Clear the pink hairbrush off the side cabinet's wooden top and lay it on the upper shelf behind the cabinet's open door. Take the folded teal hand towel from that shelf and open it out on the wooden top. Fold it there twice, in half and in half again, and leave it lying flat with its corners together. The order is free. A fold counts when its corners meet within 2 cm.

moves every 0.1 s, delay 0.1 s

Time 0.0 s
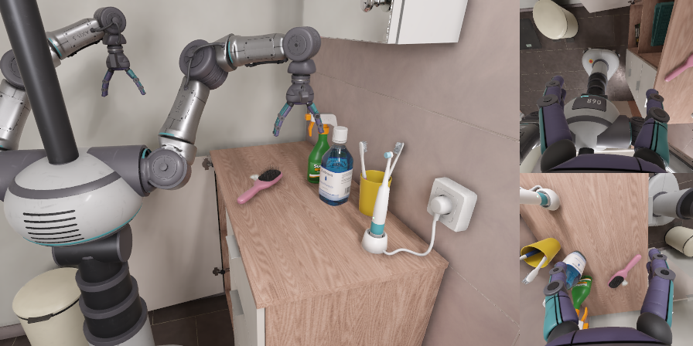C525 R521551418500600500400500491083t500450596i508549597m492549597e470519437 L410539469500600500600500509083t500550596i508451597m492451597e374522435

hold
R499502502500501500500 L497500500500498500500
R496506507501502500500 L494500499500496500500
R492513514502505499500t500504500i500496500m500496500 L487500498500492500500e483495499
R489521522503509499500t500507500i500493500m500493500 L480500497500487500500e474494499
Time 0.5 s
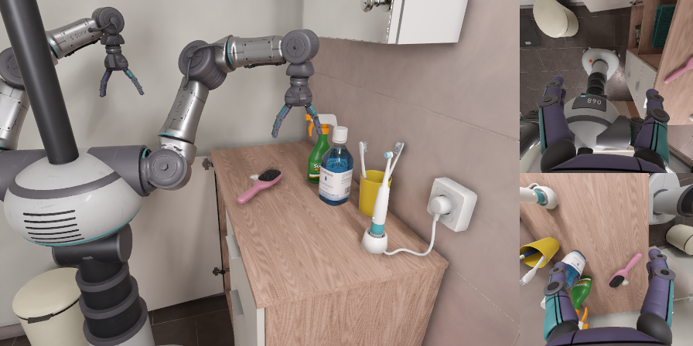C525 R520554421501600501400501495083t500451596i508548597m492548597e468520440 L407540469500600500599500515083t500550596i508451597m492451597e371521435

R485527529504511499500t500510500i500490500m500490500 L473499496500482500500e469493496
R482531534505512499500t500510500i500490500m500490500 L468499495500478500500e466493493
R481534536506513499500t500509500i500490500m500490500 L465500495500477500500e464495493
R481534537506514499500t500507500i500489500m500489500 L464500495500476500500e466497491
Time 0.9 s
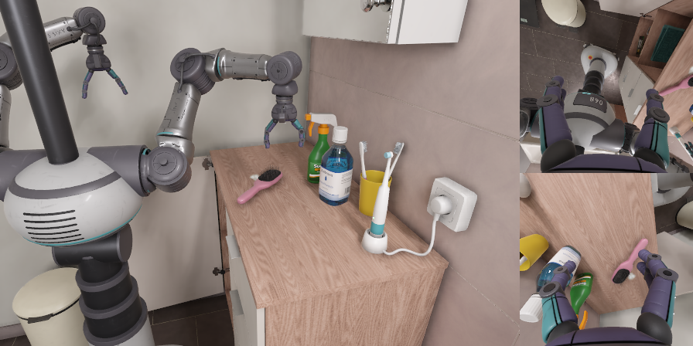C525 R514565433502600507400502510064t500462596i508537597m492537597e462524448 L396540467500600500592500540083t500550596i508451597m492451597e360518433

R482534537506514499500t500506500i500496500m500496500 L464500495500476500500
R482535536505514499500t500505500i500496500m500496500 L464500495500476500500
R481535536505514499500t500501500i500497499m500497499 L464499494500477500500
R481534537506514499500t500513499i500485498m500485498 L464499494500477500500
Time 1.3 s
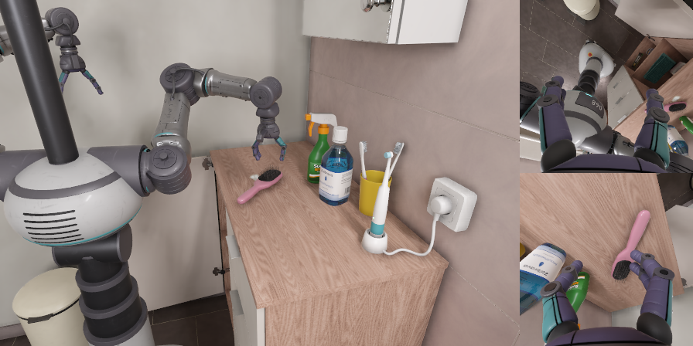C525 R506580448506599514405502530050t500469597i508530597m492530597e451534458 L381540465500600500572500569083t500550596i508451597m492451597e347517428

R482532535506513499500t500498500i500499500m500499500 L465500495500476500500e474505490
R484529531505511499500t500500499 L465500495500476500500e475506492
R488522524503509499500t500499499i500504500m500504500 L467500495499478500500
R492515516502506499500t500501500i500502500m500502500 L471499496500481500500
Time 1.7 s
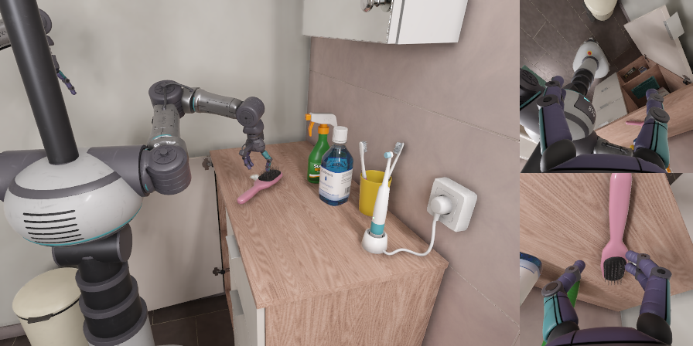C525 R498593463511597520412501547044t500471596i508526597m492526597e440544463 L366540463501600500544499590083t500550596i508451597m492451597e336519423

R496508508i500501500m500501500 L479499497500486501500
R498503503501501500500 L486500498500491501500
L492500498500495500500
hold
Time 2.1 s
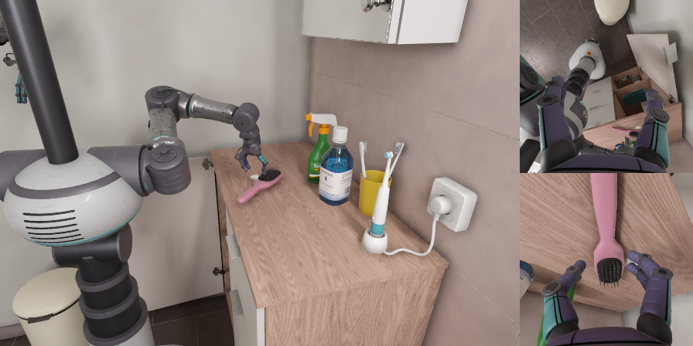C525 R497596466512597521414500551044t500472596i508527597m492527597e437548464 L358540462500600500526500596083t500550596i508451597m492451597e330520420

hold
hold
R501504500
R501509501
R500516501
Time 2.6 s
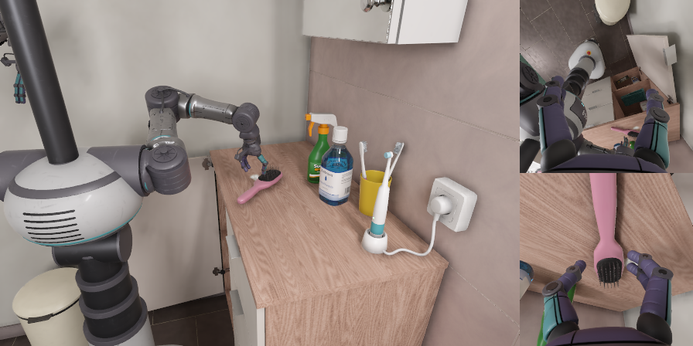C525 R497597466512597521414500551044t500472596i508527597m492527597e437548464 L357539462500600500526500597083t500550596i508451597m492451597e330520419

R500521501
R500524501 L500500500
R500524501
R500520501
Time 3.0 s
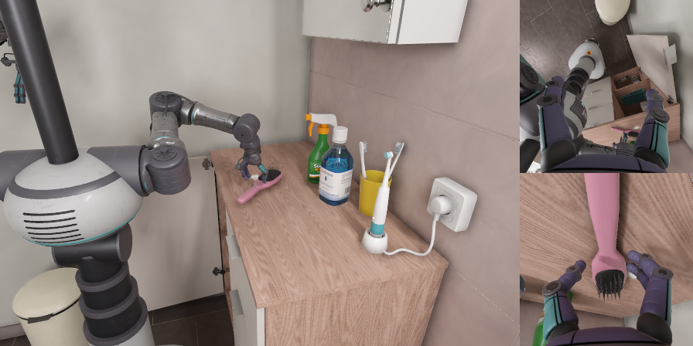C525 R497605466512597521414500551044t500472596i508527597m492527597e438552466 L357540462500600500526500597083t500550596i508451597m492451597e330520419

R500514500
R501509500
R500506500
hold
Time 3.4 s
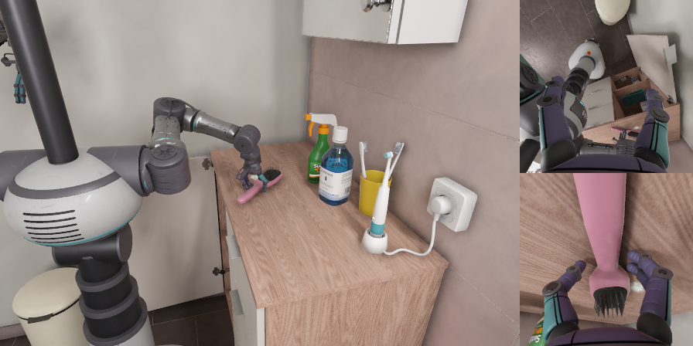C525 R497612467512597521414500551044t500472596i508527597m492527597e439556467 L357540462500600500526500597083t500550596i508451597m492451597e330520419

hold
Rt500501500i500498500m500498500
Rt500505500i500495500m500495500
hold
Rt500505500m500495500
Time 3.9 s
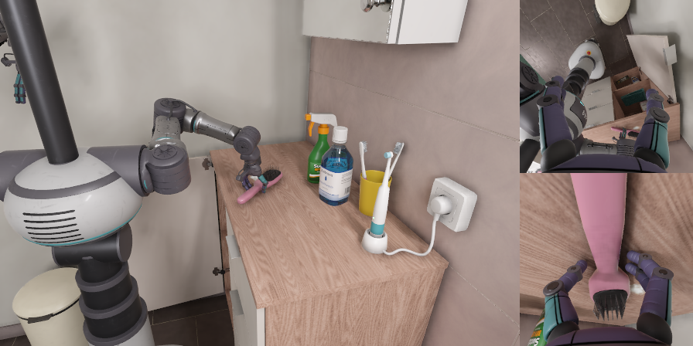C525 R497612467512597521414500551040t500474596i508527596m492525597e439556467 L357540462500600500526500597083t500550596i508451597m492451597e330520419

Rt500505499i500495500m500495500
Rt500506500m500495500
Rt500505500i500495500m500495500
Rt500505500m500495500
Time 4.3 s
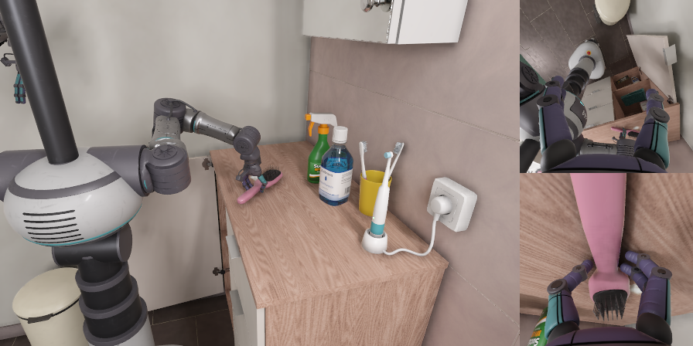C525 R497612467512597521414500551030t500481596i508525596m492519597e439556467 L357540462500600500526500597083t500550596i508451597m492451597e330520419

Rt500506500i500495500m500495500
Rt500505500m500495500
Rt500500499m500499500
Rt500499499i500495500
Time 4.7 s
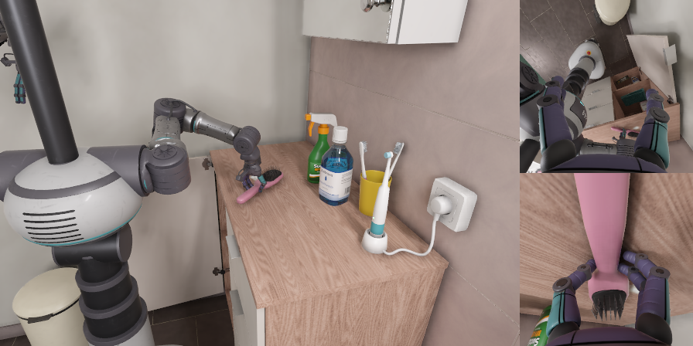C525 R497612467512597521414500551023t500485597i508523596m492517597e439556467 L357540462500600500526500597083t500550596i508451597m492451597e330520419

hold
hold
Ri500495500
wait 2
Ri500495500
hold
Ri500495500
hold
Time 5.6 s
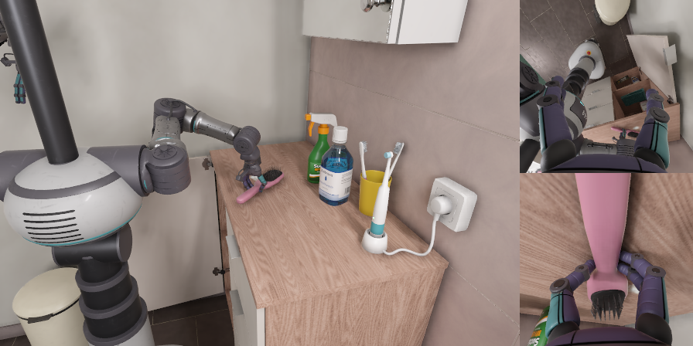C525 R497612467512597521414500551023t500483596i508518597m492517597e439556467 L357540462500600500526500597083t500550596i508451597m492451597e330520419

Ri500495500
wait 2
Rt500499500i500495500
hold
Ri500495500
Ri500494500
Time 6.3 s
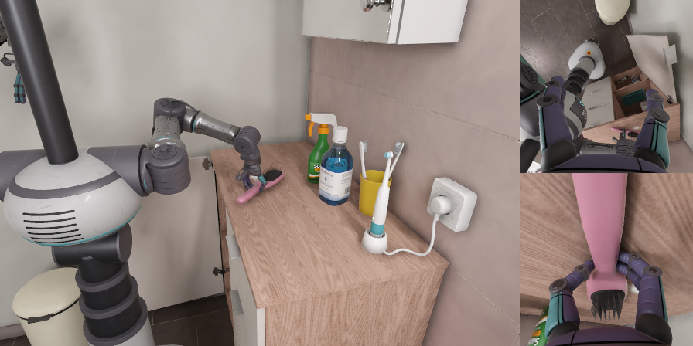C525 R497612467512597521414500551023t500482596i508516597m492516597e439556467 L357540462500600500526500597083t500550596i508451597m492451597e330520419

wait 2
Ri500493499
Rt500501500i500497499m500498499
Rt500516494i500487495m500487495
Rt500528484i500478489m500477489
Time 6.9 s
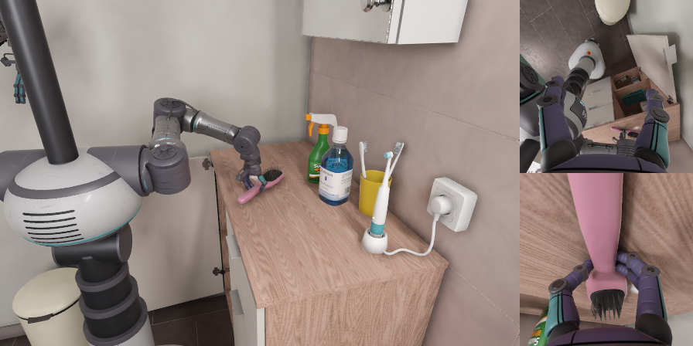C525 R497612467512597521414500551020t500483596i508514597m492514596e439556467 L357540462500600500526500597083t500550596i508451597m492451597e330520419

Rt500533475i500471483m500473484
Rt500532476m500474485
Rt500531478
hold
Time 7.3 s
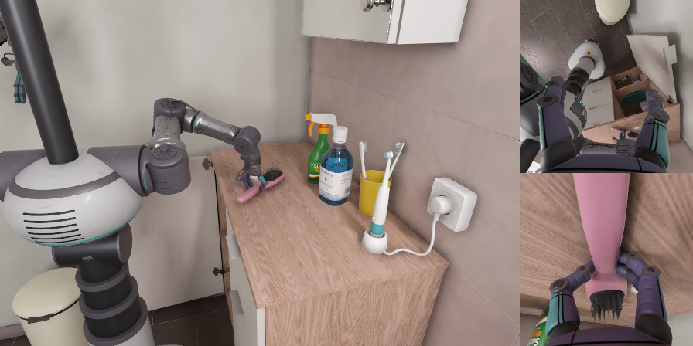C525 R497612467512597521414500551017t500485594i508514596m492513596e439556467 L357540462500600500526500597083t500550596i508451597m492451597e330520419

Rt500529481i500473485m500475487
Rt500523488i500477490m500480491
R500496500i500478490
R500491501t500525486i500476488m500479490
R499484504500501500500t500523488i500477489m500480491
R496479509
R492477519500502500500t500525486i500476488m500479489e485495495
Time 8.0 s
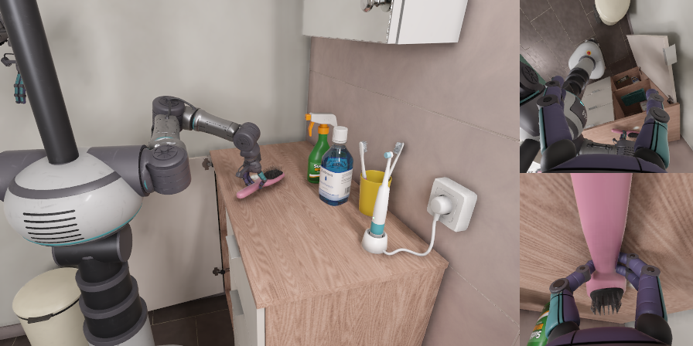C525 R497609467512597521414500551017t500485595i508514597m492513596e438554466 L357540462500600500526500597083t500550596i508451597m492451597e330520419

R487478530500504500500t500528483i500474486m500476487
R484482539500505500500t500530480i500472484m500474485
R483486545500505500500t500531478i500471483m500473484
R483491549500506500500
